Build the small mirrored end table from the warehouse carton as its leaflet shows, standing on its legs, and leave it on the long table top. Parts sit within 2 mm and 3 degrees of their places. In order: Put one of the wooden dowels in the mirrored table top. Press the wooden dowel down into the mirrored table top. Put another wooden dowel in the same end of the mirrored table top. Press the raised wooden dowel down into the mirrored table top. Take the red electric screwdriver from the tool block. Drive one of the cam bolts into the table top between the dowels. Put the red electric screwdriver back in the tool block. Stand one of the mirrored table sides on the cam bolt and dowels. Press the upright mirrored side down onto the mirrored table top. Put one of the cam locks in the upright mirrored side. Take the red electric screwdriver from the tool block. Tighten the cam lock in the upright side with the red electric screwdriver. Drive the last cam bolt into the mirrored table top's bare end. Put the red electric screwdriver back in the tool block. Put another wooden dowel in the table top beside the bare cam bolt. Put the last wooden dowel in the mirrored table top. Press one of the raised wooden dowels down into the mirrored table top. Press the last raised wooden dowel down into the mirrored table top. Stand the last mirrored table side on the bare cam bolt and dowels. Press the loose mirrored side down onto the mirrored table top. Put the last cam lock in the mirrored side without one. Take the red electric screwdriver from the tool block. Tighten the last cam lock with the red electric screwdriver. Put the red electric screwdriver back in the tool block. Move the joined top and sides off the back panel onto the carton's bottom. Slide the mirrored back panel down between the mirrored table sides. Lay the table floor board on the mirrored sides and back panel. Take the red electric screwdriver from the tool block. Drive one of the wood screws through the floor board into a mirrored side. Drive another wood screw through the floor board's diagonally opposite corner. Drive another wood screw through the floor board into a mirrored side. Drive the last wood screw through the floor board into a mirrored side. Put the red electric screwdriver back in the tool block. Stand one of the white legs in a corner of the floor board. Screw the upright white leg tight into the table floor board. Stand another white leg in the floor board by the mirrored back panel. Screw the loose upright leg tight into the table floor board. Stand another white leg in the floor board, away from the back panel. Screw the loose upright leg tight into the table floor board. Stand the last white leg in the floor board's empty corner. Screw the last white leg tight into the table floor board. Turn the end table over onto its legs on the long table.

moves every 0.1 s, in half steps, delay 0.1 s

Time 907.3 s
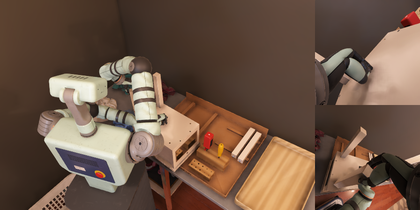C543 R443719511500600500597500523028t513518604i518559605m504559605e468643459 L484780506533591526430542443000t518463567i514461604m505463562e383734496

hold
Li499504498
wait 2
Rt502514497i500492498m500495499
Rt499500500i500499500m500499500 Li499504498
Rt500499500i500501500m500501500
Rt500499500i500502500m500502500
R502498501t500499500i500502500m500502500
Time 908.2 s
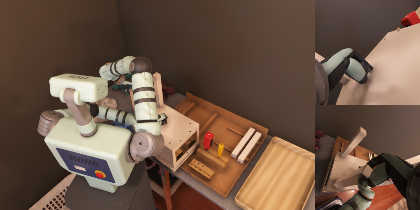C543 R443719511500600500597500523032t513515604i518560605m504560605e468643459 L485780506533591527430542443000t518463568i515461604m505463562e383734496

Rt500498500i500502500m500503500
Rt500492500i500508500m500508500 Li499503498
Rt500488500i500514500m500513500 Li499503498
Rm500512500 Li499503498
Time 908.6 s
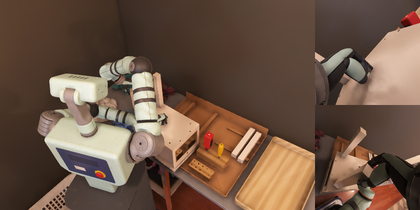C543 R443719511500600500597500523047t513509605i518568605m504568606e468643459 L485780506533591527430542443000t518463568i515461604m505463562e383734496

Li499502498
hold
Li498501498
hold
Li498500499
Li498500499
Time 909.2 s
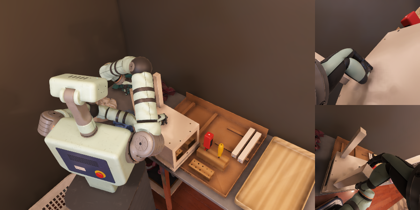C543 R443719511500600500597500523060t513503604i518576605m504575605e468643459 L484780506533591527430542443000t518463568i515461604m505463562e383734496

Li497500499
R504496502 Li497499499
R503494504499500502500 Li497499499
R501494503 Li497498499
Li497498499
Li496497500
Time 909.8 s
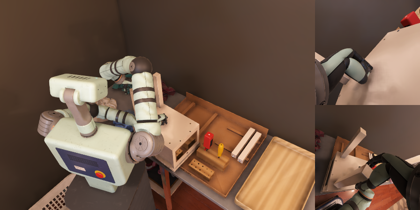C543 R443718511500600500597500523060t513503604i518576605m504575605e468643459 L484780506533591527430542443000t518463568i514460604m505463562e383734496

Li496497500
Li496496500
Li496496500
Li496496500
Li496495500
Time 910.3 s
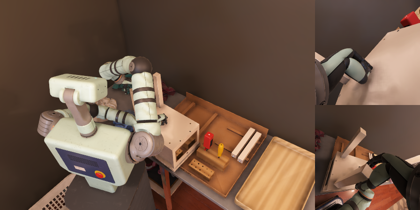C543 R443718511500600500597500523060t513503604i518576605m504575605e468643459 L484780506533591526430542443000t518463567i514459605m505463562e383734496

Li495495500
Li495495500
Li495495500
R506500505 Li495495500
Li495494500
Li495494500
Li495494500
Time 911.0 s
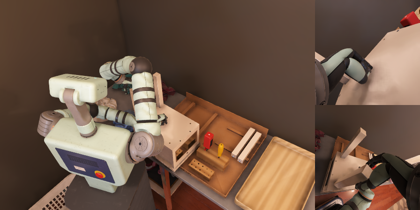C543 R443718511500600500597500523060t513503604i518576605m504575605e468643459 L484780506533591526430542443000t518463568i514458605m505463562e383734496

Li495494500
Li495494500
R512494504 Li495494500
R519490507 Li495494500
R521492506 Li495494500
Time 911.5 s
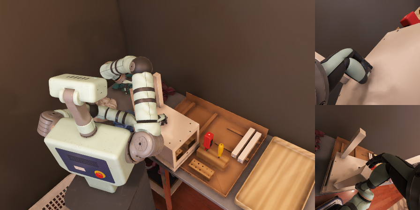C543 R444717512500600500597500523060t513503604i518576605m504575605e469643459 L484780506533591526430542443000t518463568i514458605m505463562e383734496

R521496506 Li495494500
R520498505 Li495493500
R516500508 Li495493500
R511500514500496500500 Li495493500
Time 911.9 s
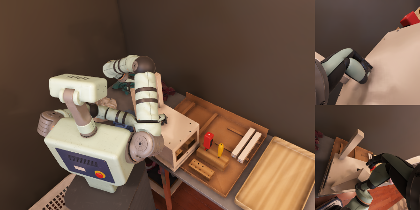C543 R448717513500600500597500523060t513503604i518576605m504575605e472642458 L484780506533591526430542443000t518463568i514458605m505463562e382734496

R507500521500492500500 Li495493500
R509500522500492500500 Li495493500
R514500521500490500500 Li495494500
R520500519500490500500 Li495494500
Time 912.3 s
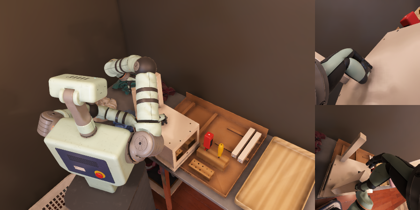C543 R449717516500600500596500528062t512501604i518576605m504575605e473644460 L484781506533591526430542443000t518463568i514457605m505463562e382734496

R522500513500490500500t501502500 Li495494500
R523500507502490501500t501503500 Li495494500
R524500501502490501500 Li495494500
R521500493500490500500t499504500 Li495494500
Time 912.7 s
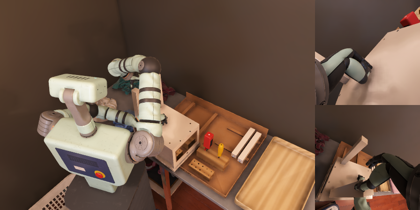C543 R453717518500600500593500536062t514501604i518576605m504575605e478644460 L484781506533591526430542443000t518463568i514457605m505463562e382734496

R518500487497488501500 Li495494500
R510498480499488502500t498503501
R502500479500488500500t497502501
R489500481500488500500 Li495494500
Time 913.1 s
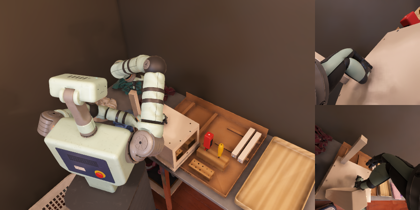C543 R455717515499600500590500544057t515506605i518576605m504575605e483642458 L484780506533591526430542443000t518463568i514458605m505463562e382734496

R479500488500486500500t496498500 Li495493500
R472500497498486499500t497496499 Li495493500
R470500512498486499500t499495499
R474500525500486500500t501495499
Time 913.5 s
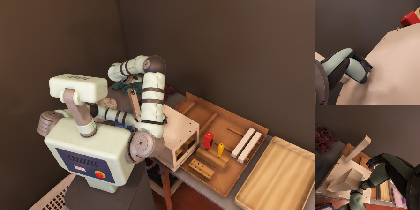C543 R450717512500600500585500553057t509506605i518576605m504575605e483641457 L484780506533591527430542443000t518463568i514457605m505463562e382734496

R483500534502486501500t503496499 Li496493500
R500500540499486502500t504498500 Li496494500
R514500538499486502500t505501500 Li496494500
R528500529502488501500 Li496494500
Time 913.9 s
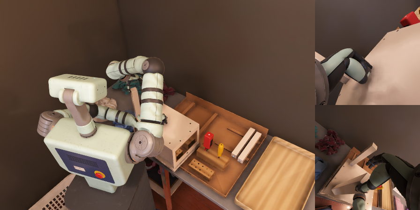C543 R447717519500600499578501562064t511499604i518576605m504575605e481645460 L484781506533591527430542443000t518463568i514457605m505463562e383734496

R535500515502486501500t502503501 Li496494500
R534500499500486500500t500503501 Li496494500
R529500486500486500500t498504501 Li496494500
R518500473500486500500 Li496494500
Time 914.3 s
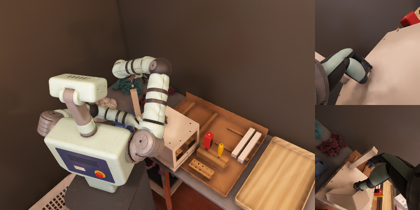C543 R453717521500600500572500569060t517503605i518576605m504575605e488647460 L484781506533591526430542443000t518463568i514457605m505463562e382734496

R504500469499486502500t495500500 Li496494500
R486502471499484502500t495498499 Li496494500
R471502477500484500500t497495499 Li496493500
R463500493500486500500 Li496493500
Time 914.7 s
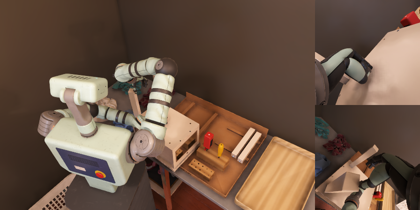C543 R451717514500600500562500578057t510506605i518576605m504575605e493645457 L484780506533591527430542443000t518463568i514458605m505463562e382734496

R460498509500486500500t501495499e484512514 Li496493500
R469500527500486500500t503496500 Li496493500
R481500538499488502500t504499500 Li496494500
R499500542499486502500t505501501 Li496494500
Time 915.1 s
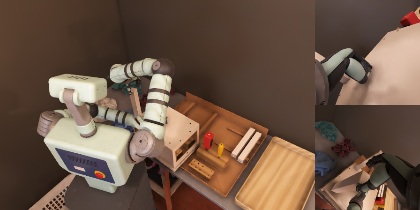C543 R444717517500600500555500584064t510499604i518576605m504575605e491647459 L484781506533591527430542443000t518463568i514457605m505463562e382734496

R515500541500486500500 Li496494500
R529500528500486500500t502504500 Li496494500
R536500513502486501500t500505500 Li496495500
R537500498502486501500t498505500 Li496495500
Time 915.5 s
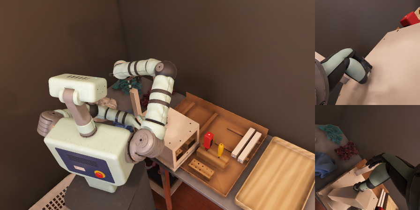C543 R446717524500600500546500589062t517501604i518576605m504575605e493652462 L484781506533591526430542443000t518463568i514457605m505463562e383734496

R531500482500486500500t496503500
R520502470499484502500t494500500 Li496494500
R503502462499484502500t494497500 Li496494500
R484500465500486500500t497494500
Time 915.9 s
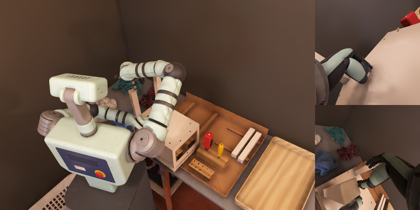C543 R451718519499600500534500594055t511508604i518576605m504575605e504652458 L484780506533591527430542443000t518463568i514458605m505463562e382734496

R468498475500486500500t500493500
R460498491500486500500t502494500 Li496493501
R460500509500486500500t504496500
R467500526497486501500t505499500 Li496493500
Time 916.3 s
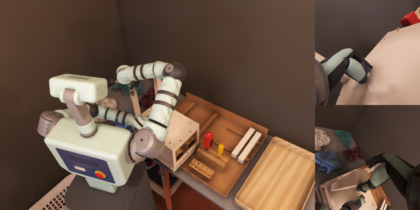C543 R444717516500600501525499597063t508500604i518576605m504575605e502652458 L484780506533591527430542443000t518463568i514457605m505463562e382734496

R480500537499486502500t505501500 Li496494500
R500500540500486500500t503503501
R515500537500486500500t502504501 Li497494500
R529500528502486501500t500505501 Li497494500
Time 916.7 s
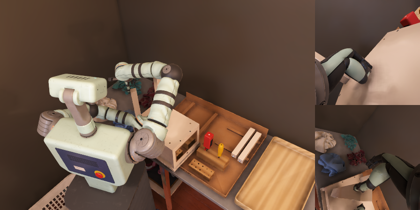C543 R440718523500600499514501599065t515498604i518576605m504575605e499656462 L484781506533591527430542443000t518463568i514457605m505463562e383734496

R538502514502486501500t498506500 Li497495500
R538502495500486500500t495504500 Li497495500
R531500478499486502500t494501499 Li497495500
R519502467499486502500t494497499 Li497494500
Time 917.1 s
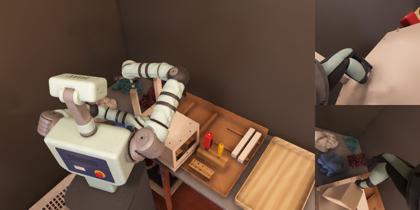C543 R447718525500600500504500600054t515509605i518576605m504575605e506659460 L484780506533591526430542443000t518463568i514458605m505463562e383734496

R506502465500486500500t496494499 Li497494500
R501500476t499492500
Rt501493500 Li496493501
R500498500t502495500
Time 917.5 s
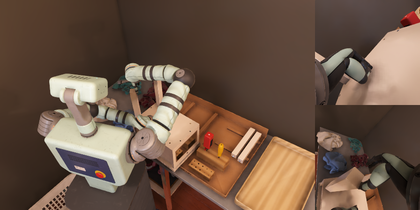C543 R448718519500600500496500600060t509503604i518576605m504575605e511660457 L484780506533591527430542443000t518463568i514458605m505463562e382734496

R501498503t503496500
Rt504498500
Rt504499500
Rt504500500
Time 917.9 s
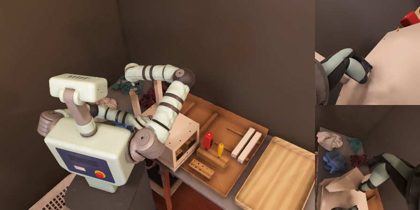C543 R448718519500600500496500600063t510500604i518576605m504575605e511659457 L484780506533591527430542443000t518463568i514457605m505463562e382734496

Rt504501500
Rt504501500 Li497493500
Rt504501500 Li497493500
R492498494500496500500t504501500 Li497493500
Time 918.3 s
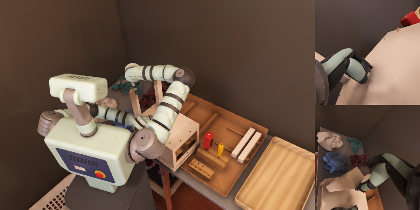C543 R448718519500600500496500600062t512501604i518576605m504575605e511659457 L484780506533591527430542443000t518463568i514457605m505463562e382734496

R477498484499490502500t504502500 Li497493500
R464498487499486502500t504502501 Li497493500
R460500500500486500500 Li497493500
R462500517500486500500t504503501 Li497493500
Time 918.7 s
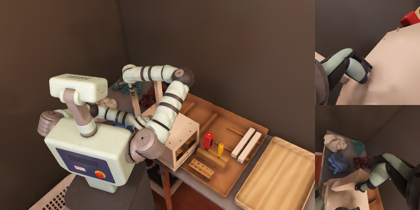C543 R442718516500600500488500599063t513500604i518576605m504575605e510660458 L484780506533591527430542443000t518463568i514457605m505463562e382734496

R472500533500486500500t502505501 Li497494500
R489500539500486500500 Li497494500
R505500538499486502500t499505500 Li497494500
R522500529501484503500t498504500 Li497494500
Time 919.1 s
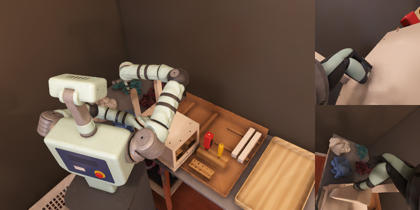C543 R437718522500600499478501597061t517502605i518576605m504575605e506663462 L484781506533591527430542443000t518463568i514457605m505463562e383734496

R533500519502484501500t496503500 Li497495500
R539502502500486500500 Li497495500
R537502485500486500500t494498499 Li497495500
R526502470500484500500t495495499
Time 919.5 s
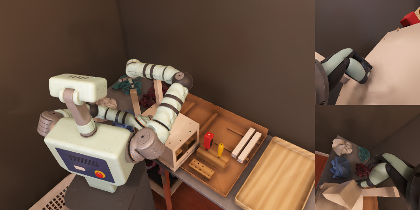C543 R442718525500600500467500594053t514510605i518576605m504575605e510667461 L484781506533591526430542443000t518463568i514457605m505463562e383734496

R511500461500484500500t498492499 Li497494500
R491498460500486500500t500492499
R474498467499486502500t502493500
R464500482499486502500t504496500
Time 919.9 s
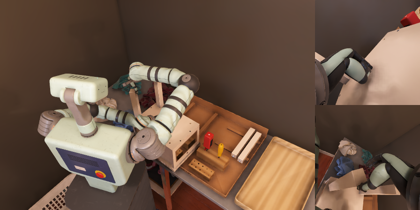C543 R443718517500600500456500590061t508502604i518576605m504575605e516667457 L484780506533591527430542443000t518463568i514458605m505463562e382734496

R459500497500486500500t506499500
R463500515500486500500t506502501 Li497493500
R473500531500486500500 Li497494500
R488500537499486502500t501505501 Li497494500
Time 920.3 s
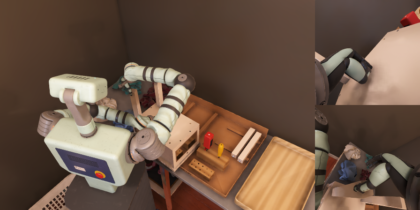C543 R435718517500600500447500584066t515497604i518576605m504575605e512668460 L484781506533591527430542443000t518463568i514457605m505463562e382734496

R506500537499486502500t499506500 Li497494500
R523500529500484500500t497506500 Li497495500
R538500519502484501500t495503500
R544502502502486501500t493499500 Li498495500
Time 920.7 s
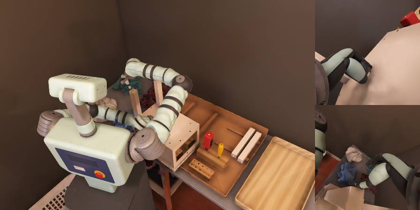C543 R435718523500600500437500578056t518507605i518576605m504575605e510673463 L484781506533591526430542443000t518463568i514456606m505463562e383734496

R539502484500486500500t494495500 Li498495500
R527502469500484500500t497493499 Li498495500
R511500459500486500500t500492499 Li497494500
R493498461500486500500 Li497494500
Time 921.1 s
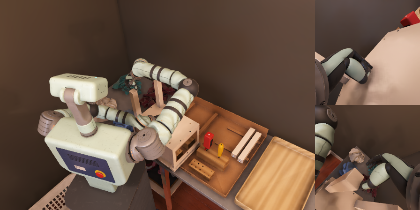C543 R441719519500600500429500570057t508506604i518576605m504575605e516676460 L484780506533591527430542443000t518463568i514458605m505463562e382734496

R477498466499486502500t504495500
R465498480499486502500t505499501 Li497494501
R460500496498486499500t506501501
R464500514498486499500t505504501 Li497493501
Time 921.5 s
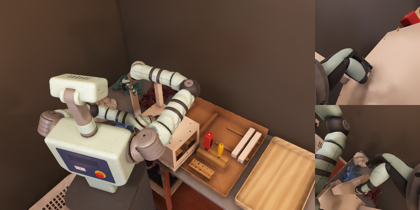C543 R436719513500600500422500562066t511497604i518576605m504575605e517676459 L484780506533591527430542443000t518463568i514458605m505463562e382734496

R472500529500486500500t502506501 Li497494500
R489500535499486502500t500507501
R508500538499484502500t497506500 Li498495500
R525500530502484501500t495504500 Li498495500
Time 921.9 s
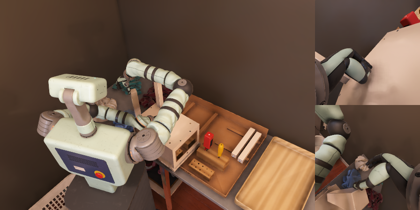C543 R431719517500600499415500553060t519503605i518576605m504575605e511679464 L484781506533591527430542443000t518463568i514456606m505463562e383734496

R540502518502486501500t493500499 Li498496500
R545502500500486500500t493496499 Li498496500
R540502482500484500500t496493499 Li498496500
R528500467500486500500t500492500 Li498495500
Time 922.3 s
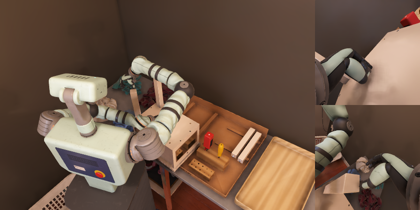C543 R437719520500600500410500543055t510509604i518576605m504575605e512682464 L484781506533591526430542443000t518463568i514457605m505463562e383734496

R513498460500486500500t502493500 Li498495500
R493498461500486500500t504495500 Li498494500
R478500467499486502500t505498500 Li498494501
R468500480497486501500t506501501 Li498494501
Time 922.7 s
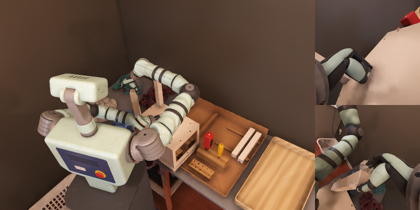C543 R438719512500600501406500533064t509499604i518576605m504575605e517683461 L484780506533591527430542443000t518463568i514458605m505463562e382734496

R461500494498486499500t505503501 Li498494501
R462498513500486500500t502505501 Li498494501
R473498527500486500500t499507501 Li498494500
R492500534500484500500t496507500 Li498494500
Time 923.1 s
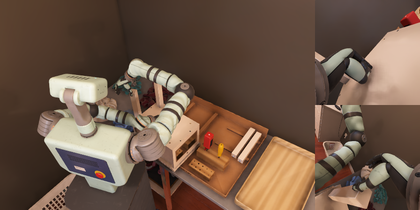C543 R430719511500600500403500522064t519499604i518576605m504575605e512684464 L484781506533591527430542443000t518463568i514457605m505463562e382734496

R510500538499484502500t494504500 Li498495500
R527502531499486502500t492501499 Li498496500
R541502520502486501500t493496499 Li498496500
R546502503502486501500t496494499 Li498496500
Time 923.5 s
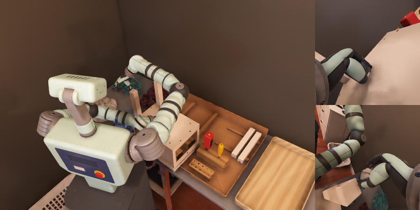C543 R433719517500600500400500510053t511510604i518576605m504575605e507687467 L484781506533591526430542443000t518463568i514456606m505463562e383734496

R542502483500486500500t499492500 Li498496500
R529498468500484500500t501493500 Li498496500
R513498460500486500500t503494500 Li498495500
R495498460500486500500t505497500e512496493 Li498495500
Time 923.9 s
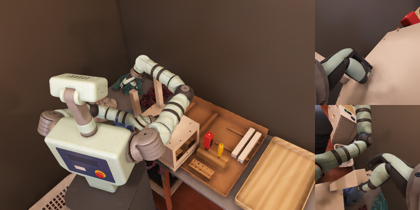C543 R439719512500600500400500499062t507501604i518576605m504575605e511688465 L484780506533591527430542443000t518463568i514458605m505463562e382734496

R479498465498486499500t506500501e501494498 Li498494500
R476498477498488499500t505502501e491496505 Li498494500
R480498490t503505501 Li498494501
R489498499499496502500t501507501 Li498494500
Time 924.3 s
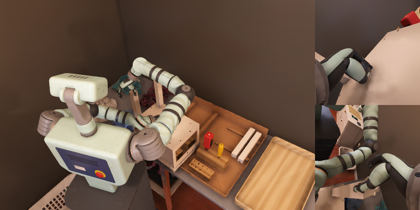C543 R435719506500600500400500490066t515497604i518576605m504575605e512687464 L484780506533591527430542443000t518463568i514457605m505463562e383733495

R497500501t499507500 Li498494500
R502500492t498507500 Li498495500
R503498477t497505500 Li498495500
R523498485t498502500 Li498495500
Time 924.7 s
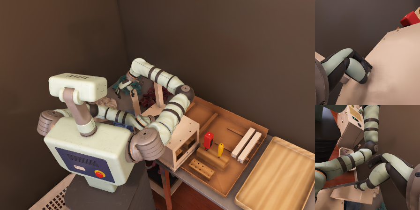C543 R434719503500600500401500489059t514504604i518576605m504575605e513688463 L484781506533591526430542443000t518463568i514457605m505463562e383733495

R549498509t499499500 Li498495500
R552500535t499498500 Li498495500
R539500557 Li498495500
R518502549 Li498495500
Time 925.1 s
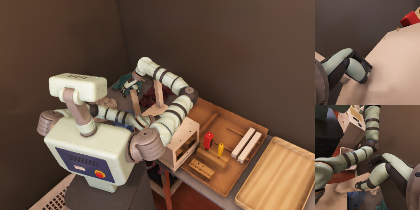C543 R443719507499600500401499489059t513504604i518576605m504575605e516689462 L484781506533591527430542443000t518463568i514457605m505463562e382733495

R503506521 Li498495500
R500512504 Li498495500
R500518500 Li498495500
R503514499 Li498495500
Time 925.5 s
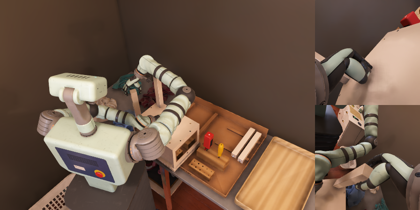C543 R443722512500600500401499489060t513503605i518576605m504575605e513690463 L484781506533591526430542443000t518463568i514457605m505463562e383733495

Li498495500
Li498495500
Li498495500
Rt500501500i500498500m500499500 Li498495500
Rt500505500i500494500m500495500 Li498495500
Li498495500
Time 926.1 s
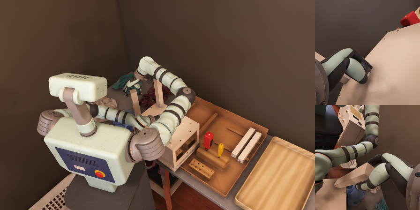C543 R443723512500600500401500489059t513504605i518575605m504575605e513691463 L484781506533591527430542443000t518463568i514457605m505463562e383733495

Rt500505500i500494500m500495500 Li498495500
Rt500504500i500495500m500495500 Li498495500
Rt500504500i500495500m500495500 Li498495500
Rt500504500i500495500m499495500 Li498495500
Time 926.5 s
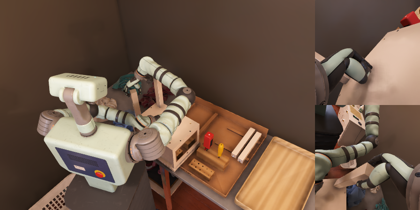C543 R443723512500600500401500489046t513509605i518567605m504569606e513691463 L484781506533591527430542443000t518463568i514457605m505463562e383733495

Rt500504500i500495500m499495500 Li498495500
Rt500504500i500495500m500495500 Li498496500
Rt500504500i500495500m500494500 Li498496500
Rt500504500i500496500m500500499 Li498496500
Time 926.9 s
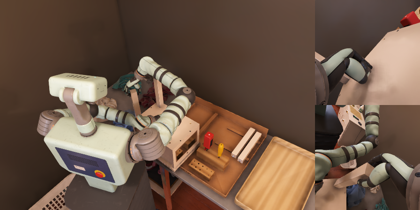C543 R443723512500600500401500489036t513514605i518561605m503563606e513691463 L484781506533591527430542443000t518463568i514457605m505463562e383733495

Rt500504500i500495500m500500499
Ri500498500m500497499
Rt502525493i499484495m500488497
Rt505543480i499472488m501482494
Rt507550470i499466482m501479492
